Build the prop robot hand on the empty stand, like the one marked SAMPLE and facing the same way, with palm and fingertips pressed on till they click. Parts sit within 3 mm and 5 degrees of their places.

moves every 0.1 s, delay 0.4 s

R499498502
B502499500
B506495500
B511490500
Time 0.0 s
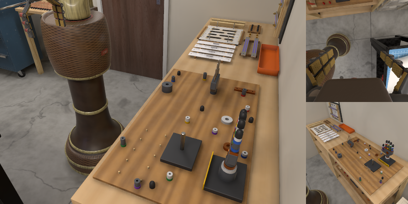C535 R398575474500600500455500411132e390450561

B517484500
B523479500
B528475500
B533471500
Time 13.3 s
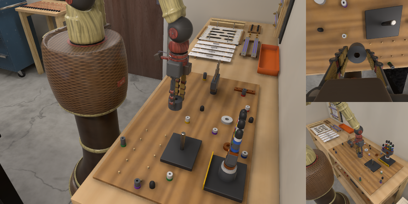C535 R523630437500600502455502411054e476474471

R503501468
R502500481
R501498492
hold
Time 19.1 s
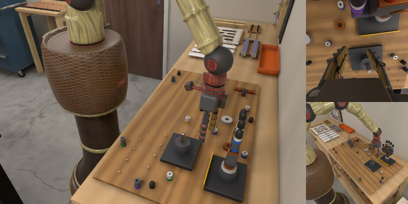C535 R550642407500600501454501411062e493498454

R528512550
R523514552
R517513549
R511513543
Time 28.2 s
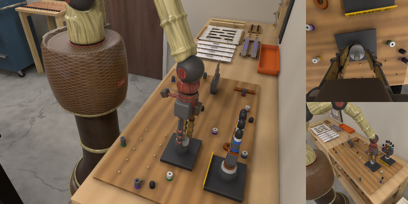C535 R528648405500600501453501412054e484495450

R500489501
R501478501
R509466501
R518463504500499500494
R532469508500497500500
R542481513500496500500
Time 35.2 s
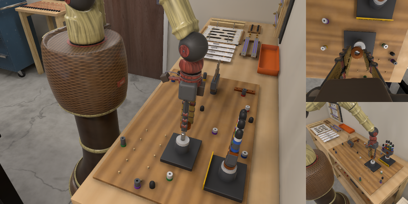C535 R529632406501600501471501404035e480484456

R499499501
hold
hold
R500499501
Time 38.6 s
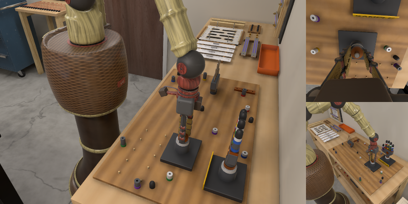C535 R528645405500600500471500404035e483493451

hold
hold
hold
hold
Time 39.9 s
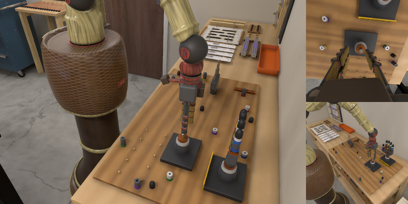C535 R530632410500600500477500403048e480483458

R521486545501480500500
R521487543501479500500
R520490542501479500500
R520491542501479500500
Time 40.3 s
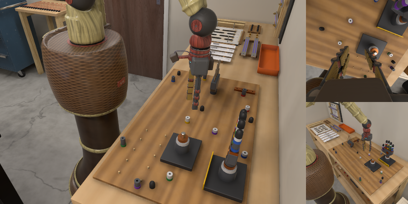C535 R539620429501600499502499400048e481474471

R519492542501480499500
R520493541501480499500
R520494541500479499500
R520495542500479500500
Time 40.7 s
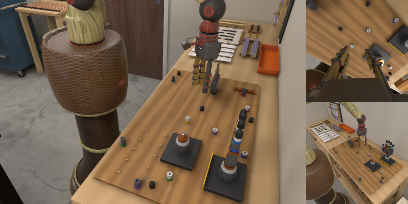C535 R548615447500600500531500405048e483471481

R520495544501480500500
R521496545501480500500
R522496547501480499500
R524497550501480499500
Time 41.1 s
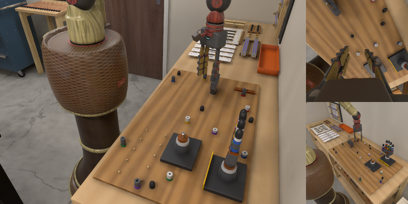C535 R556613464500600499557499418048e486470490

R524498551501481500500
R523500548501484500500
R520500541501488499500
R514500530501492499500
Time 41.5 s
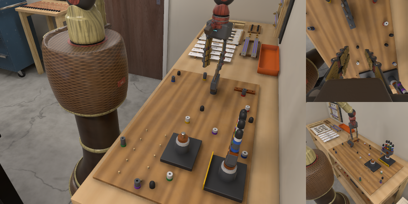C535 R565612483500600499579500438048e490471499

R508499519501495499500
R503498508
hold
hold
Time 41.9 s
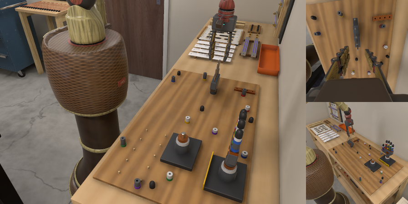C535 R575612503500600500591500458048e496474508

hold
R498499500500500500500
hold
R498503500
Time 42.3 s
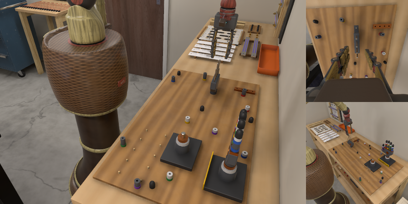C535 R578612508500600500593500462048e497475510

R498512499
R498524498
R499535499
R499542499
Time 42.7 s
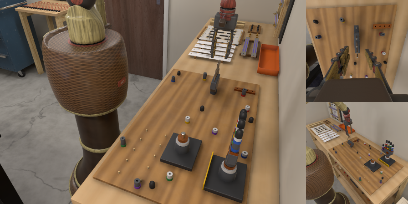C535 R578613508500600500592500462048e497475510

R498546500
R497542500
R498535500
R498526499
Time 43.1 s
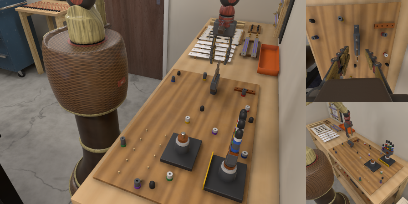C535 R578622508500600500592500462048e501481510

R498517499
R498508500
hold
hold
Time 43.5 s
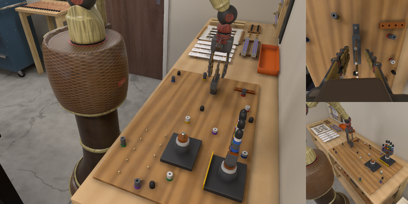C535 R578640508500600500592500462048e509491510

R499498499
R499498499500500500460
R499498499500500500460
R499498500500500500460
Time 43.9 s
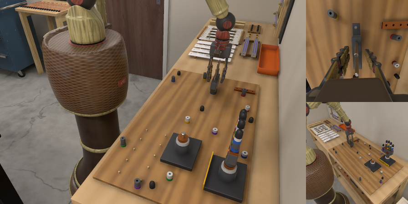C535 R577645508500600500592500462048e511495510

hold
hold
R498498499500500500460
R498498499500500500462
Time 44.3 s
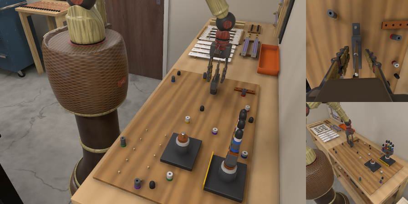C535 R578645508500600500592500462048e511495510

hold
hold
hold
hold
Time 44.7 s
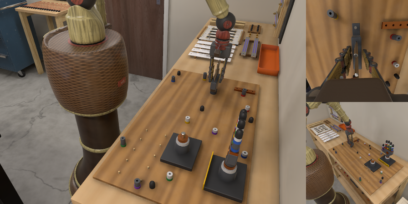C535 R578645508500600500592500462030e511495510

hold
hold
hold
hold
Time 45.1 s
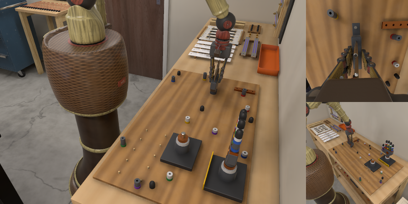C535 R578645508500600500592500462026e511495510

hold
R498498499
R498498498
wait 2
R498487499
R497475497
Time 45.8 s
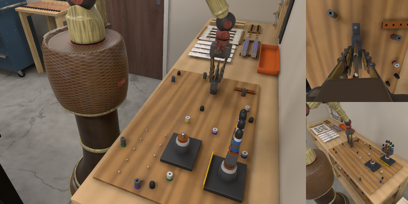C535 R577645508500600500592500462026e511495510

R491466484
R483467469
R478470457
R476475453
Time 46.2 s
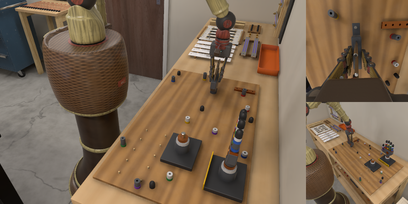C535 R577643508500600500592500462026e510494510

R475478451
R474481451
R474482451
R473483450
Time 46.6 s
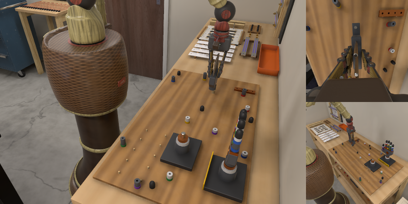C535 R571631495501600500592500462026e502484504

R473483450
R473484449
R473486449
R473487449
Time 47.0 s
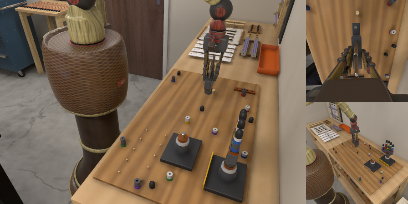C535 R561624475501600501592500462026e494477494

R473489449
R474489448
R473491448
R473493447
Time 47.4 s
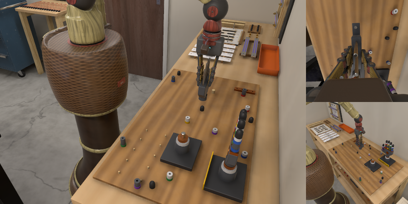C535 R551618454500600501592500462026e486473484

R473496448
R473498449
R475499453
R479500460
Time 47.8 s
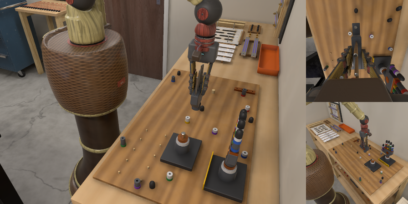C535 R541615433500600501592500462026e480471475

R485500471
R490501483
R496499493
hold
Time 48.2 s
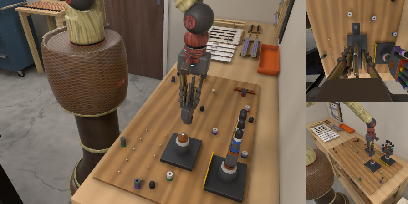C535 R531615412500600501592500462026e475473465

hold
hold
R499498501
hold
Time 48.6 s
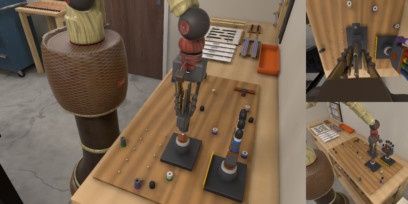C535 R527615405500600500592500462026e474475460

hold
R500498502
hold
hold
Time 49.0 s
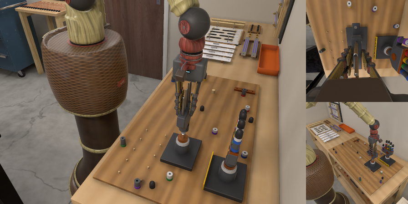C535 R527615405500600500592500462026e474475460

hold
R499504502
R499509502
R499510502
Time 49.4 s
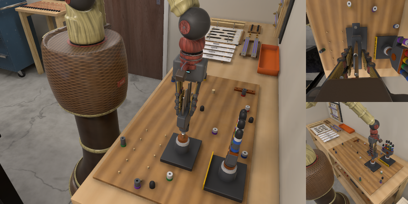C535 R528615405500600500592500462026e474475460

R500506501500500500500
R499504502
R499504502
R499504502
R499504501
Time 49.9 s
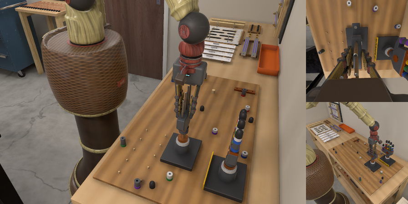C535 R528619405500600500592500462026e475476459

R499502501
hold
hold
R499502501
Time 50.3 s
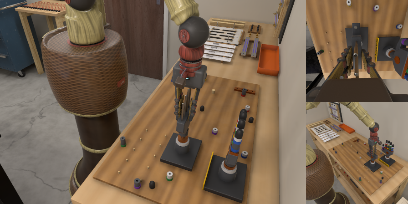C535 R528621406500600500592500462026e476478458

R499507501
R499511501
R499511501
R499511501
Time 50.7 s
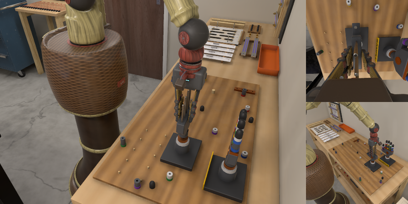C535 R528622405500600500592500462026e476478458

R499514501
R499515501
hold
hold
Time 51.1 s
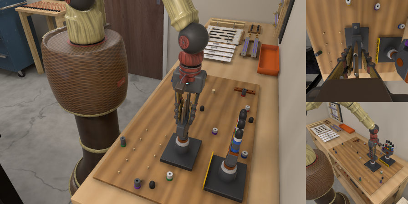C535 R528625405500600500592500462026e477480457

R499509501
R498503501
R498500501
R498497501
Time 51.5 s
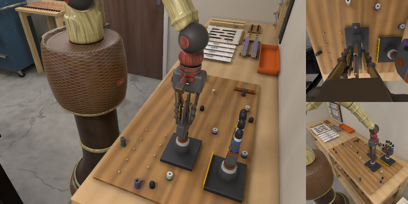C535 R528625405500600500592500462026e478482456

R499496501
hold
hold
R499497500500500500517
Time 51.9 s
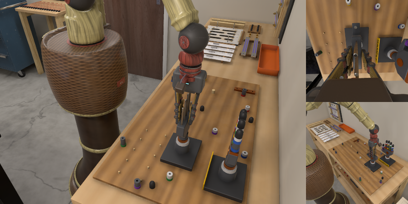C535 R528625405500600500592500462026e477481457

hold
hold
hold
hold
hold
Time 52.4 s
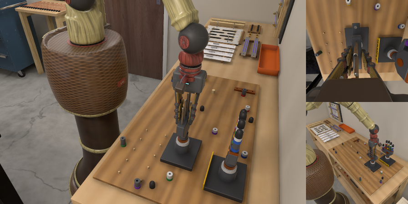C535 R528625405500600500592500462026e477480457

hold
R499498502
hold
hold
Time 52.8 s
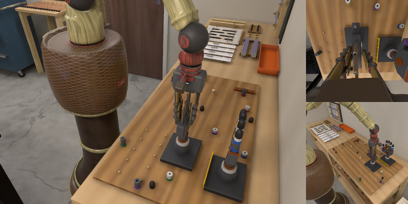C535 R528625405500600500592500462036e477480457

hold
R499487501
R499474501
R500459501
R499451502
R500444501
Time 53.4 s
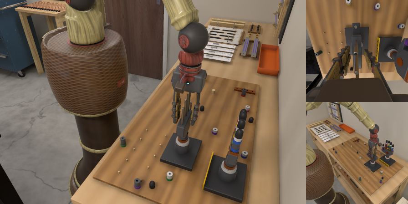C535 R528625405500600500592500462043e477480457

R503444503500501500494
R517453511500503500500
R532466521501506501500
R542482529501509501500
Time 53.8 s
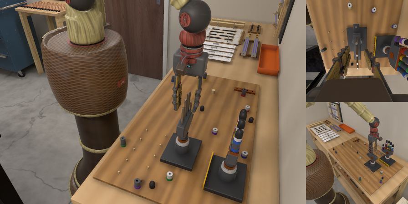C535 R528608405500600500592500462043e472472462

R546494533500511500500
R545501536500513500500
R543504538500514499500
R541508538500515499500
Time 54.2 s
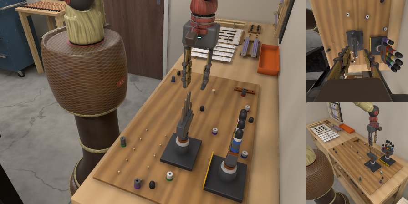C535 R536591411500600500590500456037e470465469

R541511538500516499500
R540514538501517499500
R539515538501518499500
R538517538500519499500
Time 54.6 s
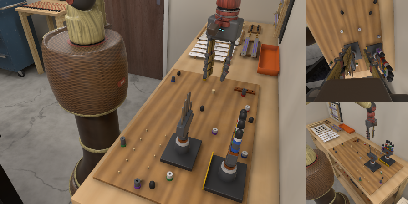C535 R555592425499600500580501440037e479467474

R536518538500519499500
R535519538500520499500
R534520537500520499500
R533522537500520499500
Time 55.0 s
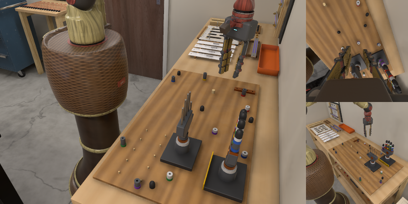C535 R571598441499600500563501422037e489473479

R532523537500519498500
R531524538500519498500
R530525538501519499500
R529526538501519499500
